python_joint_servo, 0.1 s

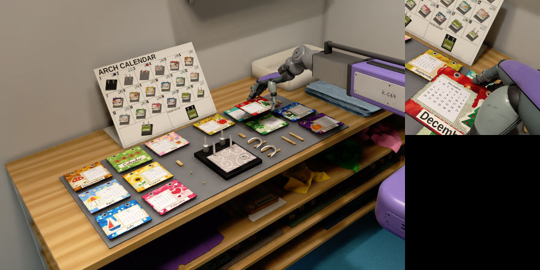R joints 17 83 159 37 -56 -28, 769 -91 95, 1 36 -93, 100 7 4, 93, tips 16 -11 121, 22 101 120, 4 108 122, -13 107 119, -28 99 100. Torso joints 687. Base. Camera -196 902 785, 69 -51 -51, -62 -78 -6
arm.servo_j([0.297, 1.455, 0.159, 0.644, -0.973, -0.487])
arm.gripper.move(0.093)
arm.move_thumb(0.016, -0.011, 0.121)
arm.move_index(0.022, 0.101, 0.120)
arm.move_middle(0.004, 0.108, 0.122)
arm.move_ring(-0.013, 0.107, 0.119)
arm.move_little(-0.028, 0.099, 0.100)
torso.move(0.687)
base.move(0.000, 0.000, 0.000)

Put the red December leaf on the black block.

arm.servo_j([0.231, 1.461, 0.122, 0.619, -0.941, -0.417])
arm.gripper.move(0.086)
arm.move_thumb(0.014, -0.007, 0.122)
arm.move_index(0.021, 0.100, 0.120)
arm.move_middle(0.004, 0.103, 0.123)
arm.move_ring(-0.012, 0.102, 0.120)
